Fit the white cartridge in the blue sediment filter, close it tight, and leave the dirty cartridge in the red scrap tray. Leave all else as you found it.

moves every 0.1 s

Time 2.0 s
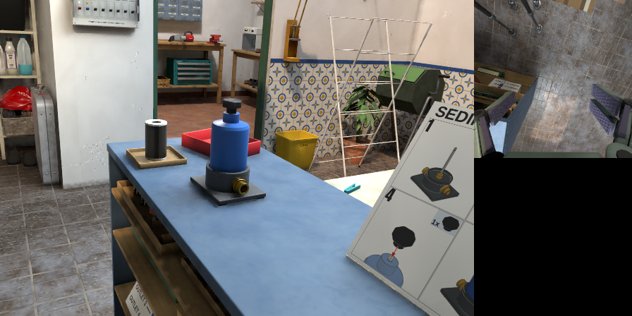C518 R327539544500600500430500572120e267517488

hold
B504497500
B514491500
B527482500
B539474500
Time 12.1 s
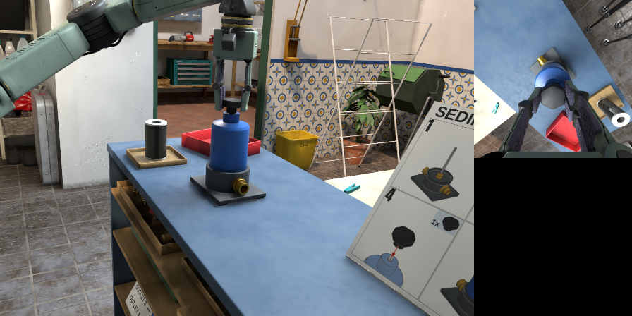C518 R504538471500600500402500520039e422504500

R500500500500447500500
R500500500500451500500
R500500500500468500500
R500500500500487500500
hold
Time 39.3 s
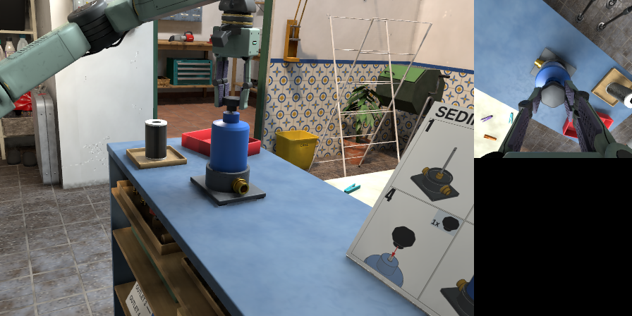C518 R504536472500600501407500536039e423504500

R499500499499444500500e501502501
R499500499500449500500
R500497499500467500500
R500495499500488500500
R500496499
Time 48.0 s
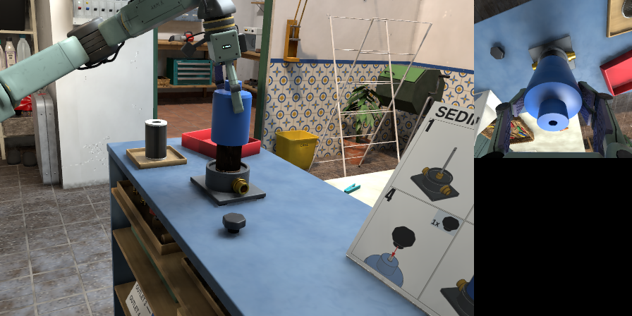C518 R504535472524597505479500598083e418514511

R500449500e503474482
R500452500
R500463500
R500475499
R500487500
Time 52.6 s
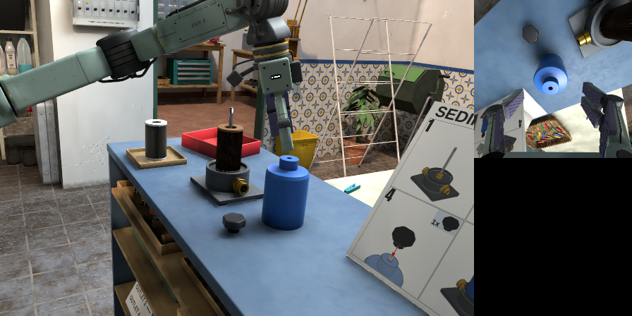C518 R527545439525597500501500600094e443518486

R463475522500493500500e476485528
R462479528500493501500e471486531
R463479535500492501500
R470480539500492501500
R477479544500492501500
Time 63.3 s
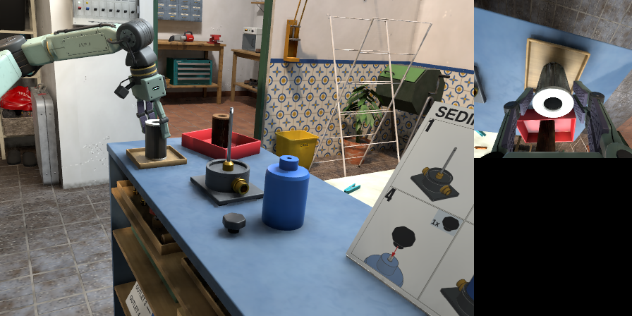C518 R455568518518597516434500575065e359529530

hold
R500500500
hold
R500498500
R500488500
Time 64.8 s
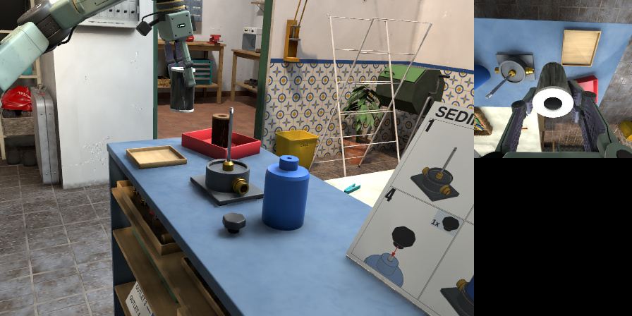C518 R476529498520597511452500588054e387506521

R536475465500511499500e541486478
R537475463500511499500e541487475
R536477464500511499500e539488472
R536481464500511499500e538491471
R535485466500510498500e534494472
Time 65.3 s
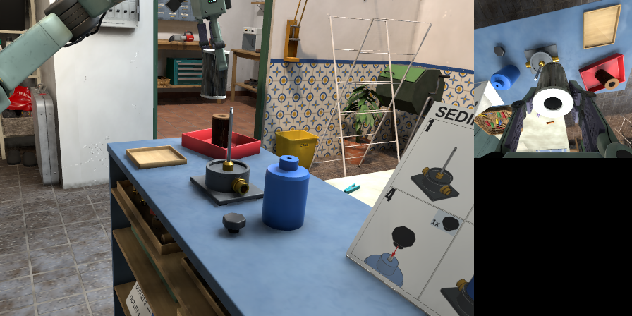C518 R496516480522597506471500596054e409499507

R527494474501508498500
R517503484501505499500
R508505494500502499500
R503503498
hold
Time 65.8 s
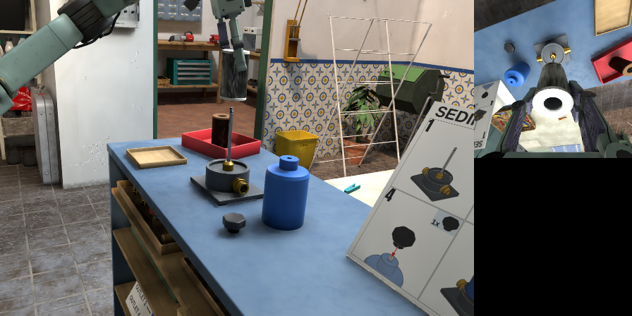C518 R505516472524597505479500598054e417499501

hold
R499511501
R499523501
R500536501e495515516
R499544500e495517517
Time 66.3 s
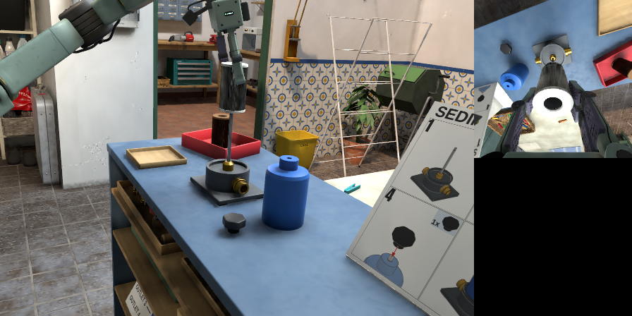C518 R504525472524597506479500598054e416503505

R499547500e496520517
R500546500e497521515
R500542500e498519513
R499537500e498517511
R499527500e499513507
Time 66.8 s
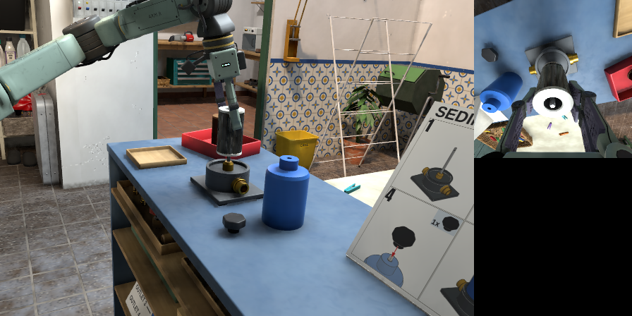C518 R504548472524597505479500598054e414513513

R500522500e499510505
R500517500e500507504
R500514500e500506503
R500508500
R500503500
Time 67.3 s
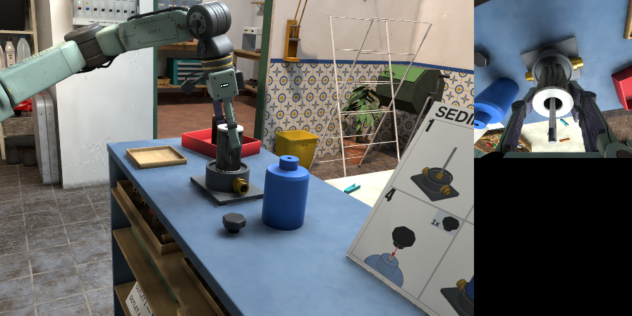C518 R504557472524597505479500598054e414517515

hold
hold
R500502500500501500520
hold
hold
hold
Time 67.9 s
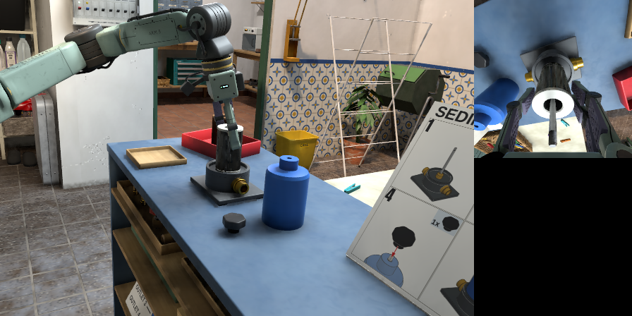C518 R504557472524597505480500598068e414518515

hold
hold
R500493500
R500482500
R500468500
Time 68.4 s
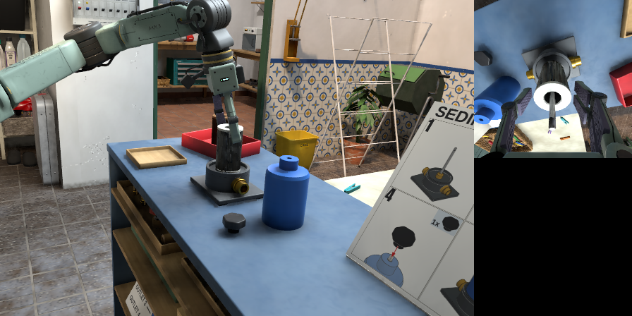C518 R504552472524597505480500598074e414516514

R500456500e502479488
R500452498500500500534e502475485
R501455495e504478484
R503470486500502500500e508486485
R505491472500504500500e515497486
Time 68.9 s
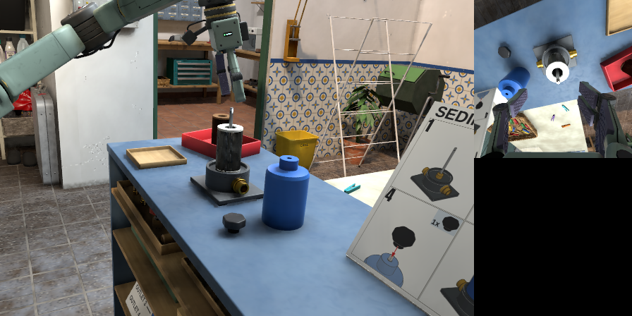C518 R505531468524597504482500598092e417506507

R510507461500505500500e526511485
R517516456500507500500e532515481
R525519456500508500500
R530519460500508500500
R536519464500508500500
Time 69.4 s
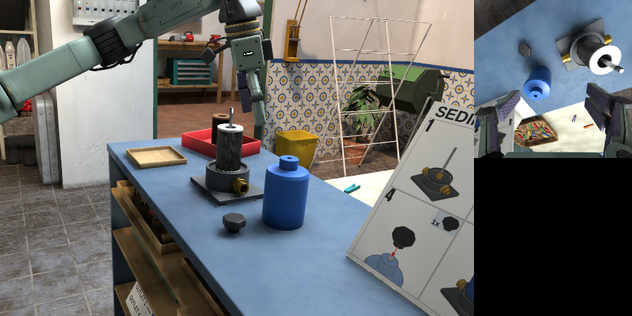C518 R518540446524597501495500600108e433512496

R540520469500508499500e529510466
R537516477500506499500e522508470
R529511484500505499500e517507475
R518507492
R508503498500501498500
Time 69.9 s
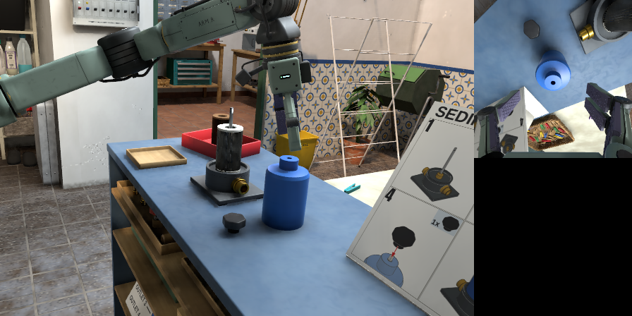C518 R533546437524597499504500600108e445517481

hold
hold
hold
R500508500
R500517500
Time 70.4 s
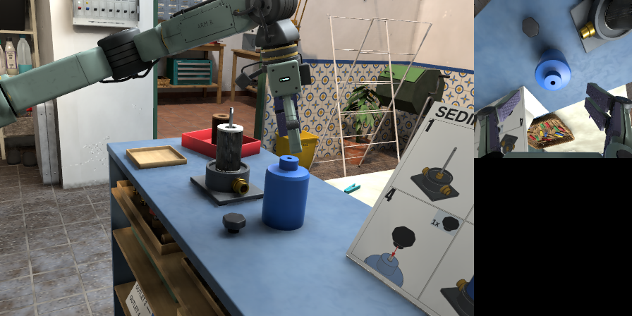C518 R533548437525597499504500600108e444517482

R500527500
R500533500e500514510
R500533500e500513509
R499529500e501514508
R499522500e501510506
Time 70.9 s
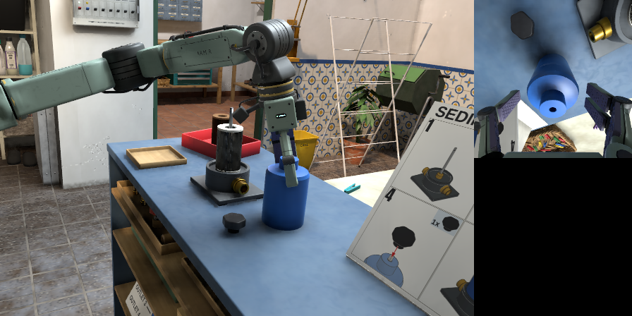C518 R533564437525597499504500600108e445524487

R500516500500500500463
R500508500
hold
hold
hold
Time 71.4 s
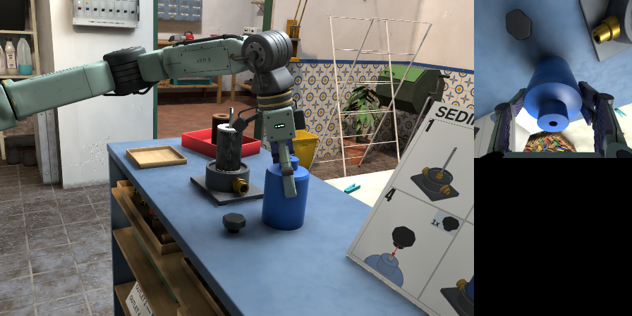C518 R533567437525597499504500600084e445526488

hold
R500490500
R500478500
R500463501
R499453502e498477488
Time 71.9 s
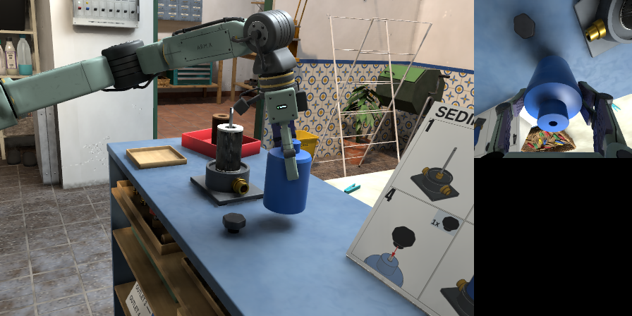C518 R533556437525597499504500600083e445523486

R497448503500499500500e496473487
R495448505e495474488
R493449509500498500500e494476490
R490451513500497500500e492476492
R486454517500496500500e489478497
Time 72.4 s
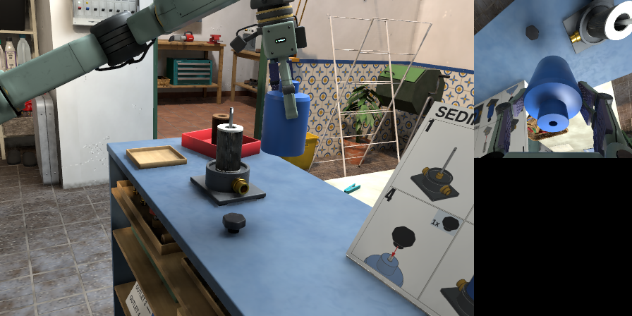C518 R529530442525597500500500600083e442510480

R483458522501496500500e486480503
R478465529501495500500e482482513
R474471534500493500500e479485521
R472479537500493500500e476490526
R470484539500492501500e474492528
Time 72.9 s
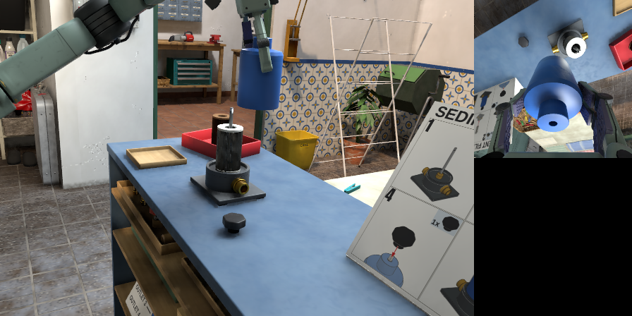C518 R515514458525597503489500599083e431501488

R471490538500492501500e474495528
R473495536500493501500e474498527
R479503527500495500500
R488509515500497500500
R496508506
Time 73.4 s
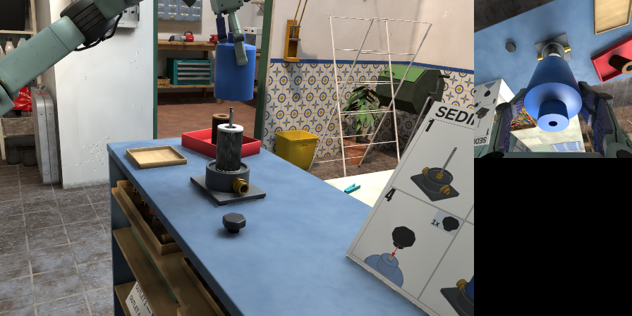C518 R504514472525597505479500598083e419501501

hold
R499500500
hold
R500501500
R500512500
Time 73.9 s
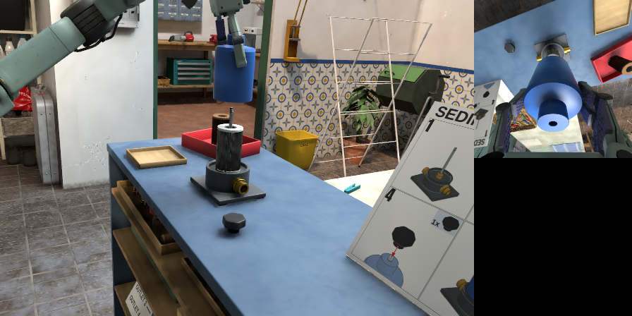C518 R504515472525597505479500598083e419501502

R499525500
R499539500e496517516
R500547500e495520518
R500551500e497523517
R500547500499500501500e498523515
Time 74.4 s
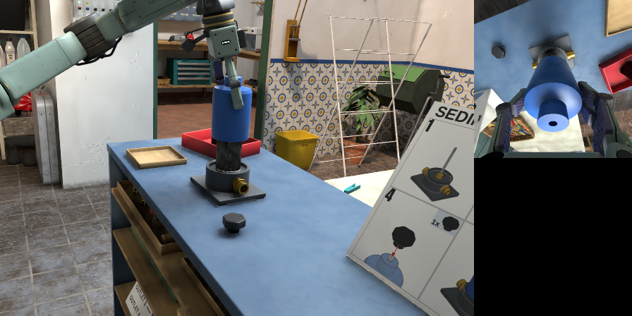C518 R504538472525597506479500598083e417511510

R500536500e499518511
R499526500e499513508
R499521500e498510506
R500520500
R500519500
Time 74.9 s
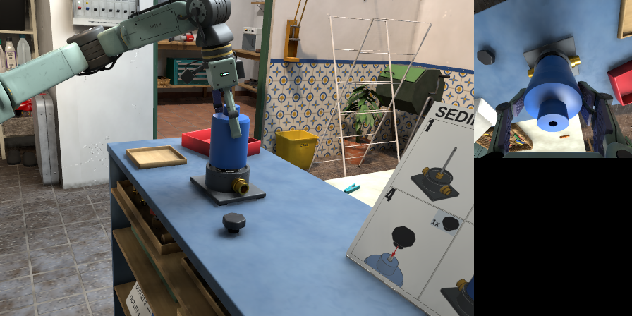C518 R504552472524597505479500598083e416519514

R500515500
R500509500
hold
hold
R500502500500500500518
hold
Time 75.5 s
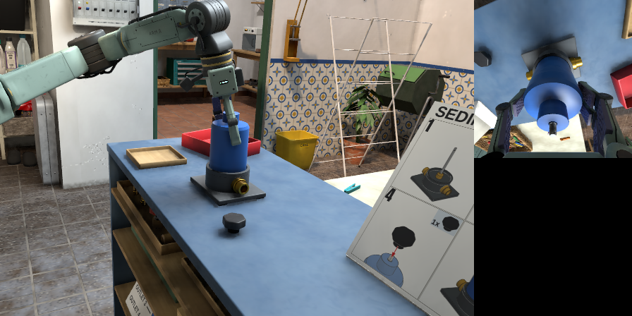C518 R504555472525597505479500598083e416521515

hold
hold
hold
hold
R500498500
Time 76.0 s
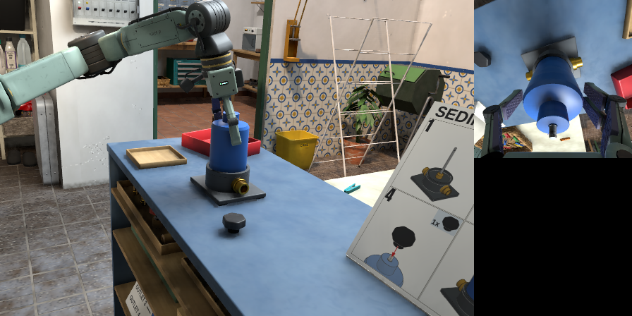C518 R504556472524597505479500598101e416521515

R500487500
R500474500
R500460500e501478489
R499453499500499500460e501474486
R497460493500498501500e503478486
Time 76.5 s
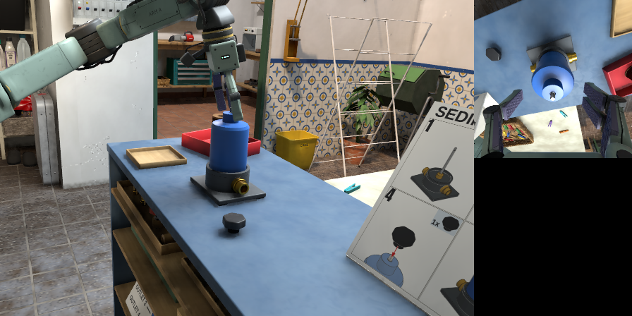C518 R504540472524597505479500598101e416513511

R493477485499496502500e505486488
R489498472497491504500e507492490
R486515461496487505500e510498491
R488524453496485506500e516500487
R493526452496484507500e521502482
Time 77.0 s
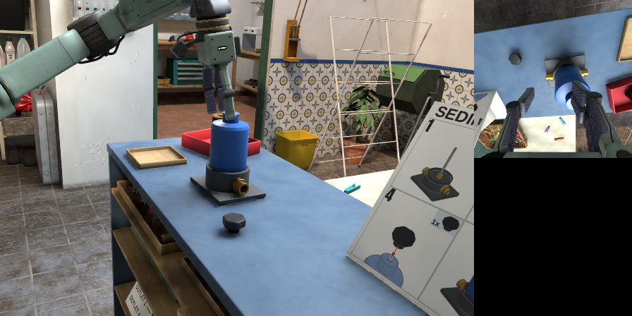C518 R499540455517599504462503592062e421509505

R499527450496483507500e526503476
R506527451497483507500e529505472
R513526454497484507500e531507468
R517528455497485506500e531510466
R517535464498488505500e526515472
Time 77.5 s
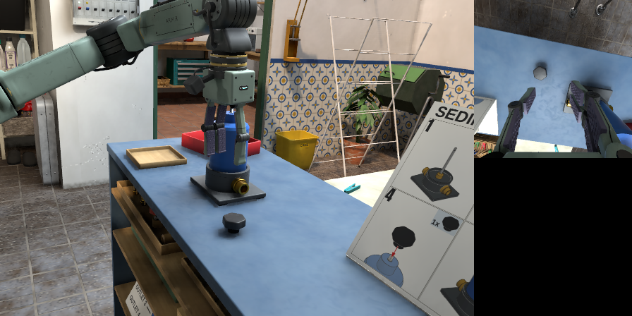C518 R504554430503600501435501576061e437512490

R514540475499491503500
R508536488499495501500
R503528496
R501515500
R500505500
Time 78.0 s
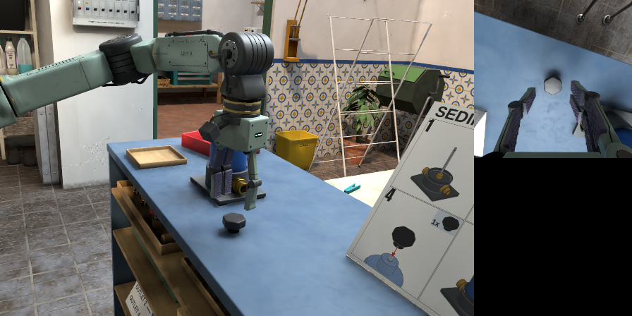C518 R508570423500600500429500570061e444520486

hold
hold
R500507501500499500500
R500516501
R500523500500499500500e501508503
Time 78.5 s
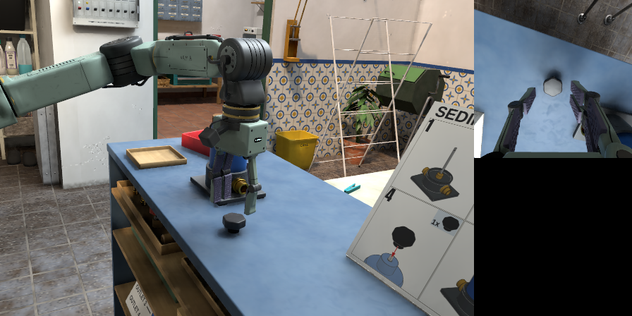C518 R508573423500600500428500570061e444522487

R500525500500499500500e501508503
R501519500e501506502
R500513501500499500468
R500507500
R500504500
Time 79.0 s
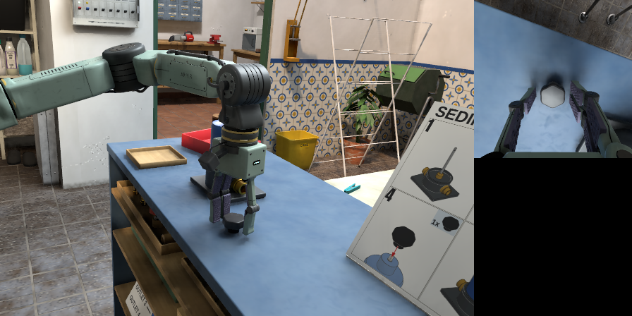C518 R508582423500600500427500569060e444525487

hold
hold
hold
hold
hold
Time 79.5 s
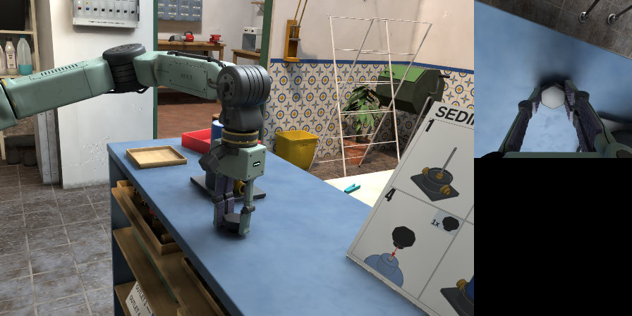C518 R508583423500600500427500569039e444525488

hold
R500488500
R500475500
R500461501
R500452503500498500500e495477493
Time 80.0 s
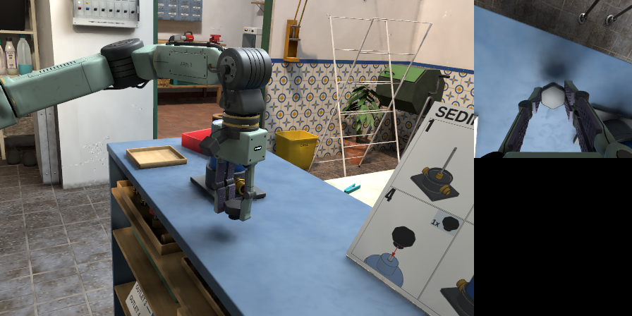C518 R508574423500600500427500569039e444522487

R500446506500495500500e493473493
R499446509500492500500e492474493
R499448514500488501500e490476495
R499450520500483501500e489476496
R499456527500477500500
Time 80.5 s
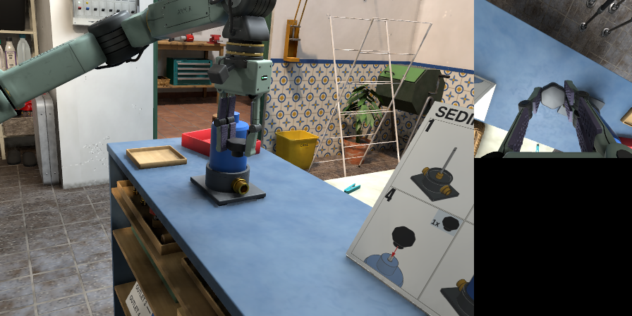C518 R507545430500600500416500554039e439508484

R499462532501473500500
R498473534501471500500e488490509
R498481536500470500500e490498513
R498487537500469500500e489498514
R498491536500470501500e488494512
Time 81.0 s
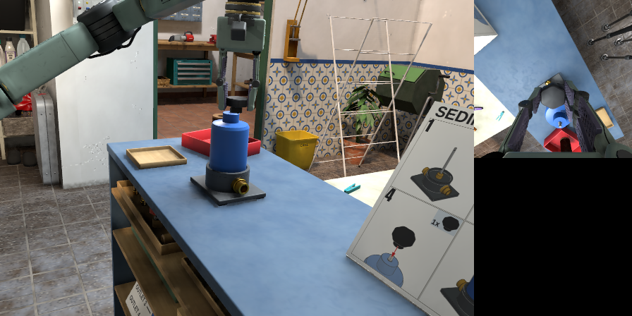C518 R506531448500600499400500503039e432503489

R498491536501469500500
R498493535501470500500
R498496536501469500500
R498499534500472500500
R498505527500478500500e489498510
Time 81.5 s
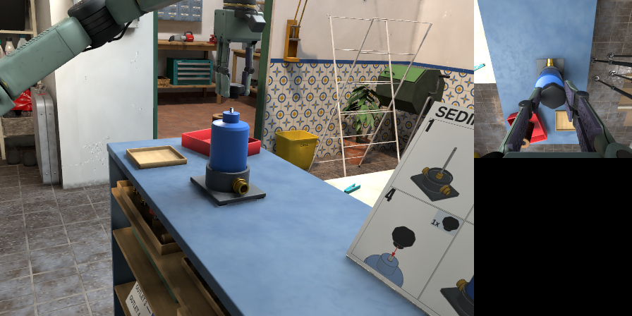C518 R504528467500600500414500449039e425500495

R499510518500485500500e492499508
R500508508501492500500
hold
R500500500500500500500
hold
